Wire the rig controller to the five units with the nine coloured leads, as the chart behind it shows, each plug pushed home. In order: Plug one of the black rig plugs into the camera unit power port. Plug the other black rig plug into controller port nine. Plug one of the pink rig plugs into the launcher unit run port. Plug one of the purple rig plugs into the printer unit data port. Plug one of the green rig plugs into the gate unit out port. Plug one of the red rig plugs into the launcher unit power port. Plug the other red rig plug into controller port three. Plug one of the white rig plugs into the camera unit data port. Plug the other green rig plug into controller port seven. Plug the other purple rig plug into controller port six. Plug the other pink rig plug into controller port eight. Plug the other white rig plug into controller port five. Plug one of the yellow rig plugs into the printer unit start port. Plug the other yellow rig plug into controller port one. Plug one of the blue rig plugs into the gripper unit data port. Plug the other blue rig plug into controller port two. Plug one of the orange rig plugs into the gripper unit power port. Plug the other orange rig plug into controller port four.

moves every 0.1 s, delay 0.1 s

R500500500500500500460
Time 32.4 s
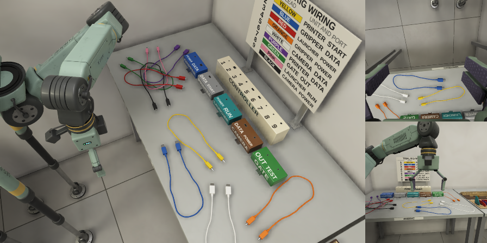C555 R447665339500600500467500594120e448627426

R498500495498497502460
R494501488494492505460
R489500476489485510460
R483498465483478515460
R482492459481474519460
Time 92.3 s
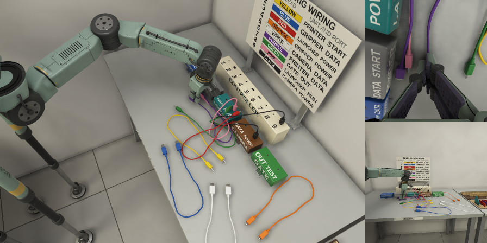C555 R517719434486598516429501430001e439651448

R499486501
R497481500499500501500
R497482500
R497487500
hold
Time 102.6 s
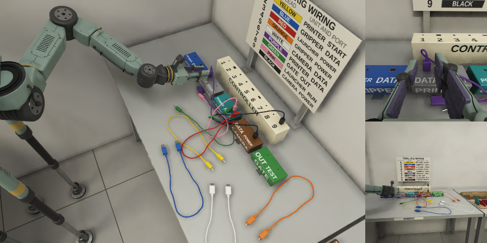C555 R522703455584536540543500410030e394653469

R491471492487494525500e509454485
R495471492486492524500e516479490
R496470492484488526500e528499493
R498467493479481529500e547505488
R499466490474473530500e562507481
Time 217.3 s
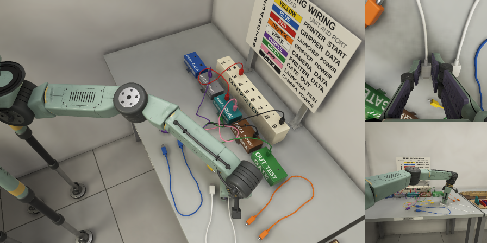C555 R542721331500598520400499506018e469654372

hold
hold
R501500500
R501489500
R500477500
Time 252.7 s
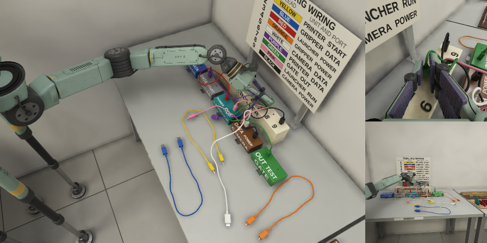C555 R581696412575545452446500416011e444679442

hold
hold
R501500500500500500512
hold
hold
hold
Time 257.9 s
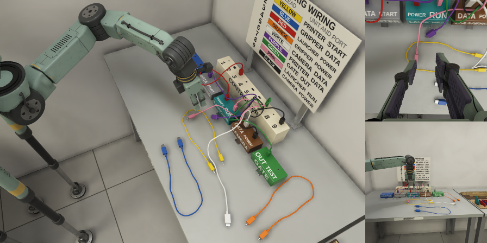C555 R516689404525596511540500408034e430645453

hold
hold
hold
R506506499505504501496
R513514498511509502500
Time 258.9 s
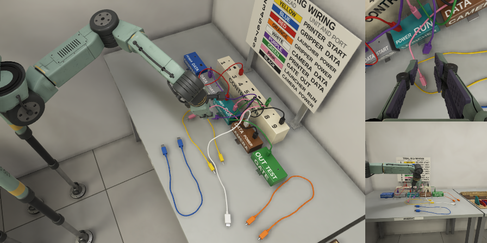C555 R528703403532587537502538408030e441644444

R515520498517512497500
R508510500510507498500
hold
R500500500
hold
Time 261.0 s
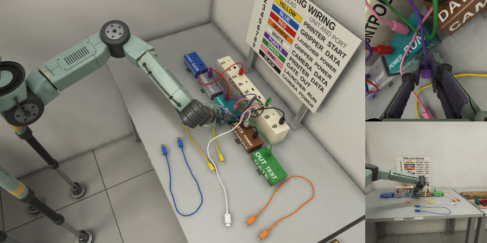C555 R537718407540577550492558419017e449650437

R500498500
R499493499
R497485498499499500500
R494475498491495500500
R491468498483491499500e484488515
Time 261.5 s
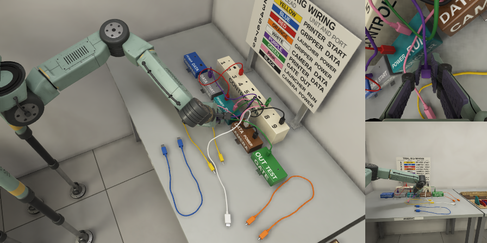C555 R537715407540577550492557418017e448648437

R491470500481490498500
R492476500484491498500
R495488501490495499500
hold
R500500500
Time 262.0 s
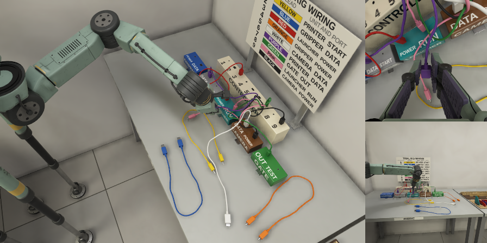C555 R533703407537587534505534406017e441645444

hold
R500498501499499499500
R501488504495498495500
R503475507491496489500
R506461510487492481500
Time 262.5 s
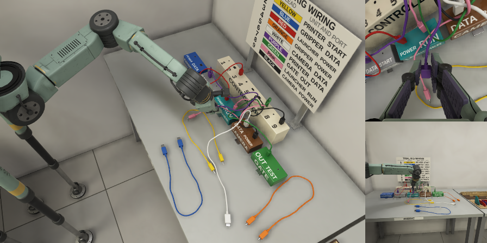C555 R533701407539587532508531405017e440645446

R511452513486490475500e470499523
R522454516489489472500e479499515
R533459517494488472500e492502506
R542472516500489475500
R547481514504491478500
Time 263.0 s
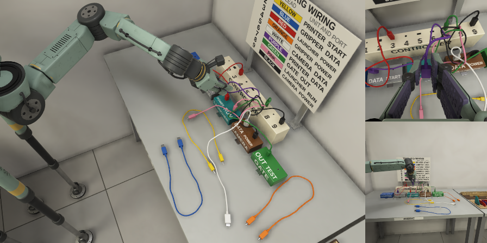C555 R541679414567570526532505405017e429645454

R548492512505493482500
R547501510505495485500
R545509508504497489500
R541514505504499492500
R533513504503500495500
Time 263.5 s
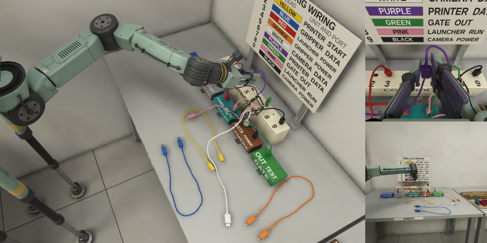C555 R565676421580546538543500410017e440651447

R524512502502501496500
R513507501
hold
R501501500501500500500
hold
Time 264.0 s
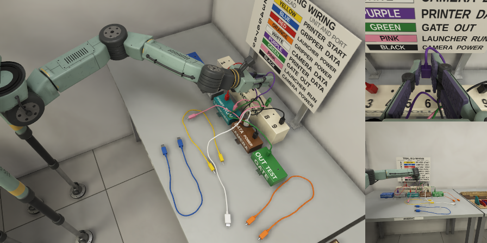C555 R575680422583540539543499410017e446656442

hold
R500504499
R501509499e501501499
R502516498
R502520499
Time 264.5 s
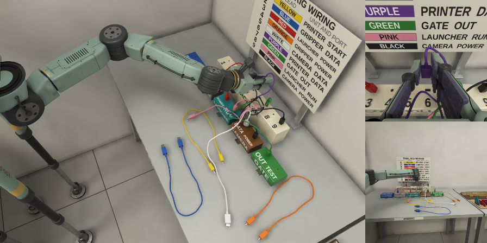C555 R576682422583540539543500410017e446657442

R500522498
R499519498
R499513497
R499508498
R499504499
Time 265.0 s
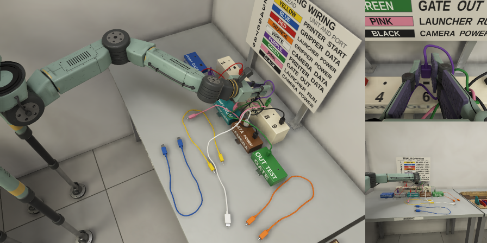C555 R576691421583540539543500410017e447661441

hold
R500500500
hold
R500501500
R500504500
R500507500499500501500
R500509500
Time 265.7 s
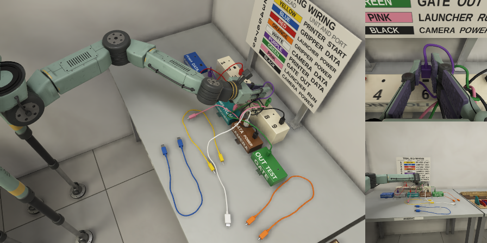C555 R576693420583540539543500410017e447662441

R500509500
R499510500
R500512500
R500515500500500501500
R500516500
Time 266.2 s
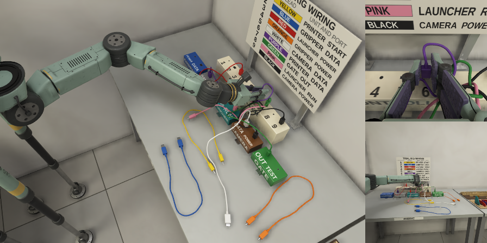C555 R575696421583540539543500410017e447664441

R500516500
hold
R501506500
R501501500
R500500500
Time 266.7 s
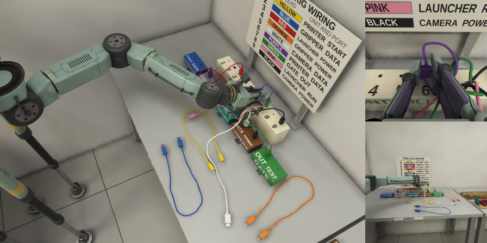C555 R575697421583540539543500410017e447665441

hold
hold
R500500500500500500513
R500501500
hold
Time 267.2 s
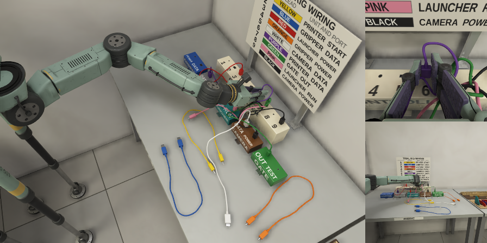C555 R575697421582541539543500410018e447665441

R499501499
R494499496
R486495493499500502500
R478482491496500510500
R473468488492500518500
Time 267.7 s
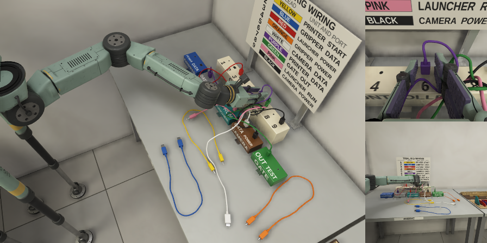C555 R573696419582542539543500410030e445664442

R472457489488500526503
R473457492486500531500
R469461496485501532500
R461470496485502531500e503472488
R450481498486502528500e496480498
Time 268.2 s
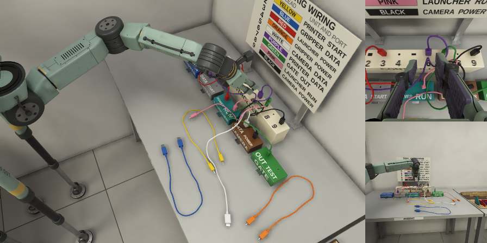C555 R559678415556578527543501410033e446647440

R444491498488503525500e492490506
R442499499490502522500e487498513
R442505499491502521500e487501514
R447517499492502520500e484501515
R454531499493503518500e485504515
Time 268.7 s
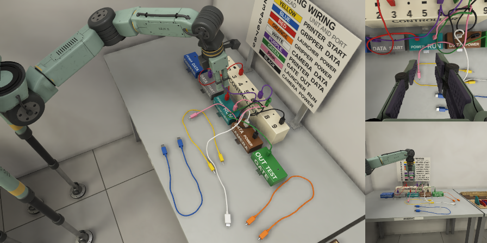C555 R532674414521598508539499408033e440642444

R469546500495502513500e490513513
R483554500497502508500e495526511
R493556500498501505500e500530507
R496552500499501503500e500525505
R498542500
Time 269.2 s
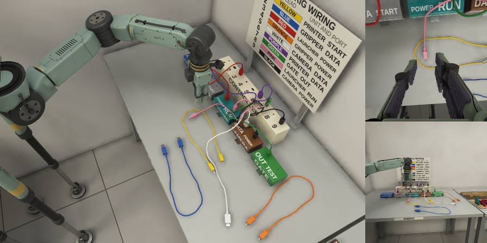C555 R518696414501600500535499406033e436650450

R499529500
R499516500
hold
R500500500
hold
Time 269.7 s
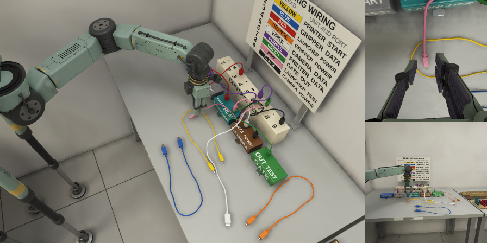C555 R517709414500600500535500406033e435657452

R501501500500500501494
R501507501499497502500
R502514501499494503500
R502521502499493503500
R502523502499494503500
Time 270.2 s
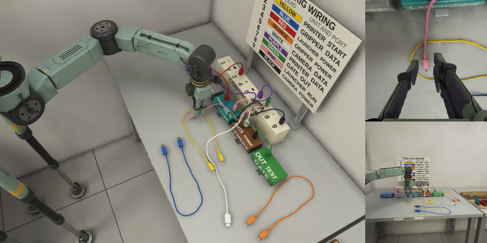C555 R517713414497600499540500408027e436659451

R500520501499496502500
R500512500e500505500
R500505500e499498500
R500502500e500497500
hold
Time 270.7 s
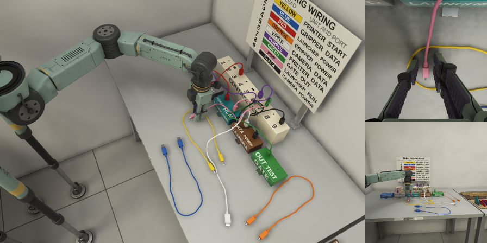C555 R518720415495600497544500410027e437662450

hold
hold
R500499500500500500473
R500500500
hold
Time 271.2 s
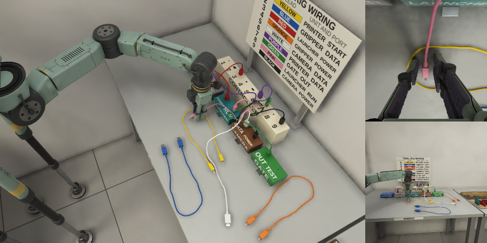C555 R518720414495600497544500410024e437662450

hold
hold
hold
hold
hold
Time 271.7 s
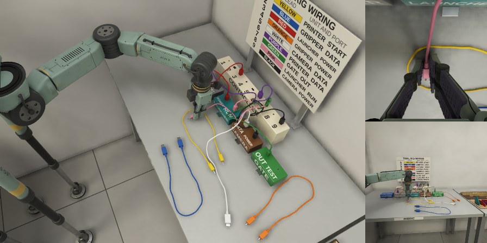C555 R518720414495600497544500410011e437662450

R501493499
R501481497
R502471496
R502468496
R502476497
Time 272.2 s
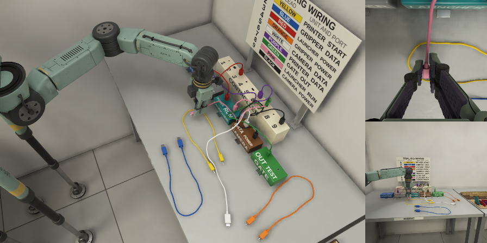C555 R518712413495600497544500410011e438659450

R501487498
hold
hold
R503491494502498496500
R507481487504496492500e499485499
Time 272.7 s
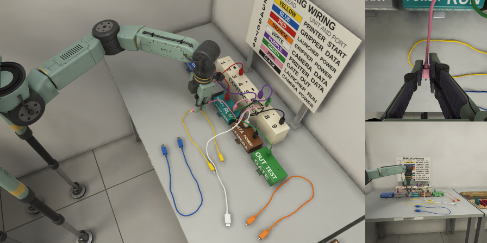C555 R519707413495600498544500410011e439657449

R513469478507494487500e503476494
R518463472508493485500e506472489
R523463468510492483500
R526466467511491483500
R529473465512491483500
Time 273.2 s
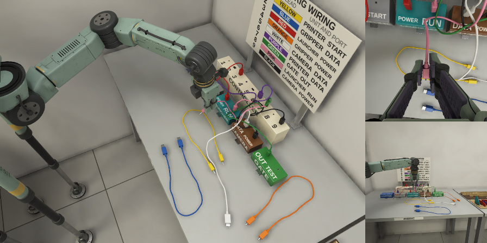C555 R527691400519597513555500416011e441646444

R532478466512491483500
R535484470512492483500e522482463
R538487475513494483500
R540490484514497483500
R540494492513500484500
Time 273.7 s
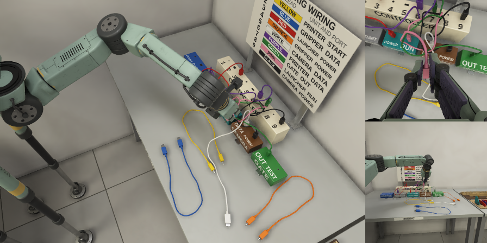C555 R545681385542583537566500425011e453636426

R539498501513503484500
R537500505512505485500
R530502507510505488500
R522502506508504491500
R512501505505503494500e500500500
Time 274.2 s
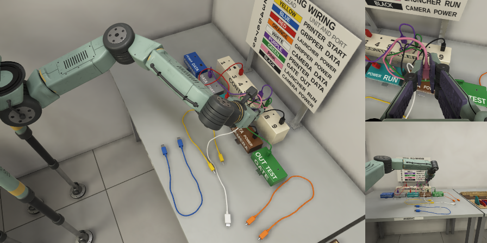C555 R563680385562562549562500422011e458638417

hold
hold
R500501501
hold
hold
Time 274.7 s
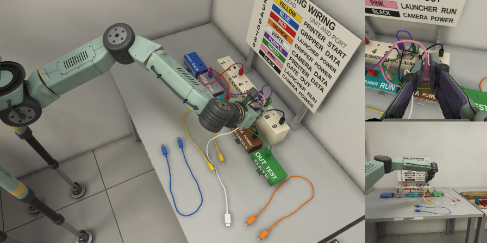C555 R565680386565558549561500420011e458638417

R508499506502503496500
R517499513505507491500
R528499521508512486500
R533498523508514484500
R535501524506511487500e496511513
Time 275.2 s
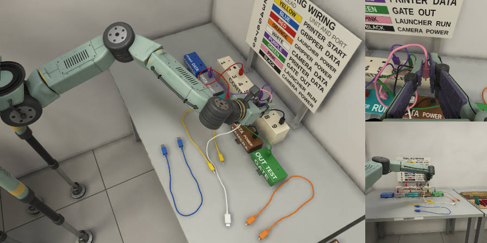C555 R573680392577544546551499414011e457639420

R533505522504507491500e501512504
R528512516502504495500
R519519511
R508524505
R500525501
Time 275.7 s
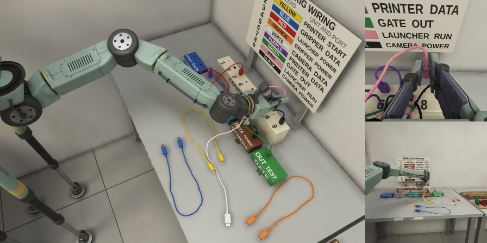C555 R587685401585533540543498410011e458646422

R496519498
R496511498
R497505498
hold
hold
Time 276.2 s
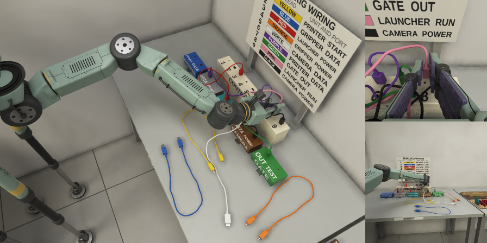C555 R585692400585533540543498410011e459651423

hold
R499502501
R498504501
R499507501
R500509500
R500510500
R500510500
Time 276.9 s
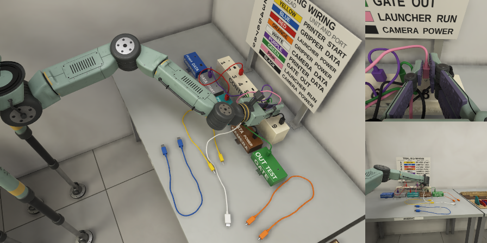C555 R585694400585533540543498410011e459652423

R500513500500500500500
R500514500
R500516500
R501518500
R501518500
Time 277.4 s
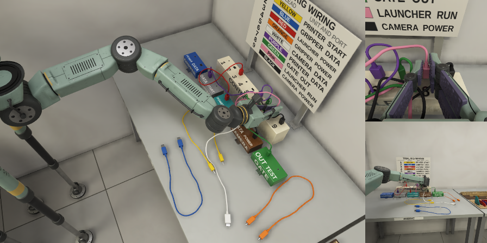C555 R585696400586531540543497410011e459654423

R500513500
R501507501
R501501501e499494500
R500500500e500494499
R500500500
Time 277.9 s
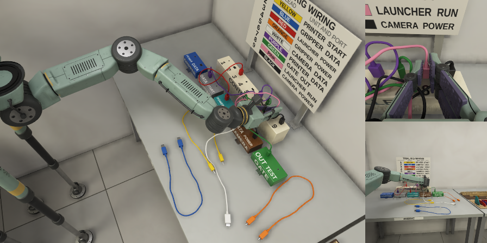C555 R585697400586532540543497410011e459654423

hold
hold
R500500500500500500513
R500501500
hold
R499501500
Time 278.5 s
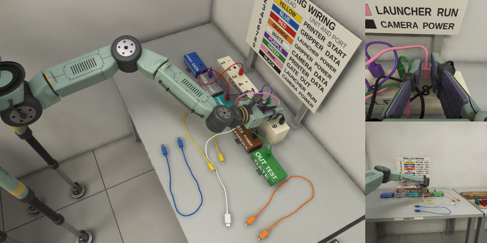C555 R585697400586532540543497410020e459653423

R493499497
R486495494499500502500
R479484490496500511500
R475472488491500522538
R476464487488499529500
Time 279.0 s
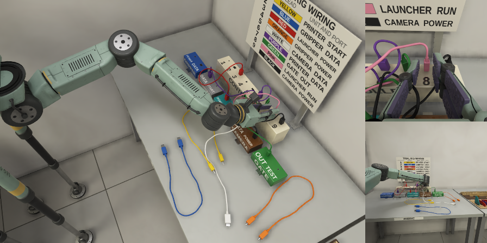C555 R578693397582542539543498410024e457650425

R480464488486497532500
R484468486484495532500
R484470483482492532500
R477478473482489529500
R470484462483485526500
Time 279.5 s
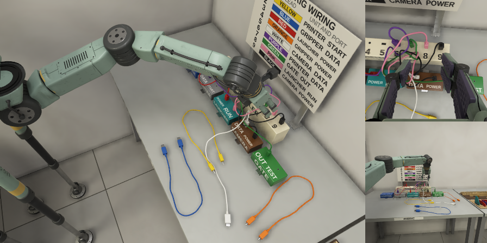C555 R568676390544586525551499414059e459637415

R464491453485483521500e512494452
R462496447487481517500e506495464
R463500447489481513500
R467501447489481511500
R472503446488480511500
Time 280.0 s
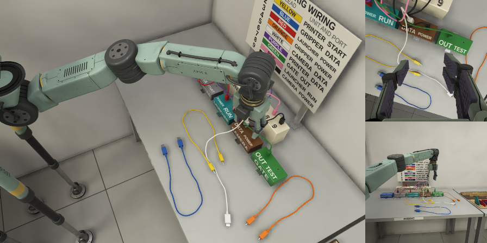C555 R551673365510599509575499433062e464635395

R477504445487480510500
R483509445488481508500e504508482
R487515445488481507500e503510486
R491525447490480505500
R494533450492480503500
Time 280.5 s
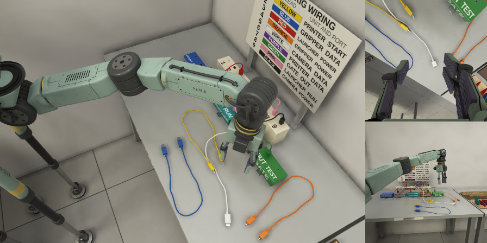C555 R541677337496599488593500462062e466639386

R497542455494482501500
R499546463496484501500
R500550473497486500500e505524500
R500549481498490500500
R500541491499493500500
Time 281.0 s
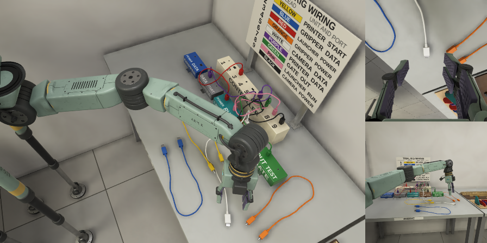C555 R540699318498598480600500491062e469651384

R500531496499496500500
R500516500
hold
R500500500
hold
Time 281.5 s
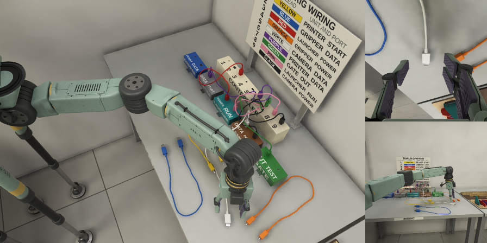C555 R539710316499598479600500495062e470658385

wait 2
R500507500500500500476
R501515500
R501523501500499500500
R501524501e499509504
R500520500
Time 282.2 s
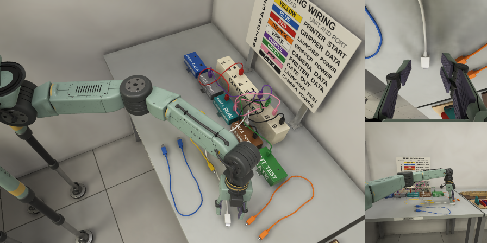C555 R540715316499598479600500496049e470661385

R500512500
R500506500
hold
hold
R500503500500500500462
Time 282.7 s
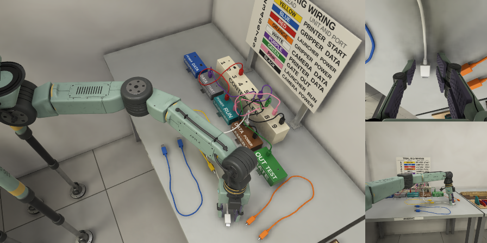C555 R540721316500598479600499496038e470663386

hold
hold
hold
hold
hold
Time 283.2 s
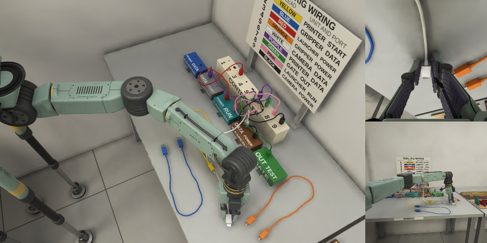C555 R540721316501598479600499496018e470663386

hold
hold
R499500500
R499490500
R499478500
